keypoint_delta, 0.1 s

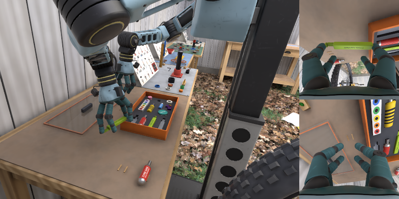R -98 322 775, -8 99 -11, 81 0 -58, 25, tips 18 -20 131, 19 21 131, -19 21 131, -19 -21 131. L -78 344 538, 30 93 -19, 56 0 83, 105, tips 19 60 132, 19 -62 131, -19 -42 134, -19 40 133. Base. Camera 422, 3 42 91, 100 -8 0

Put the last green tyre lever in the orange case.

R500500500504500497496500503t500500500i500499500m500500500r500500500 L553496541493499401424499533t500490502i500518503m500501500r500499500 B500500500
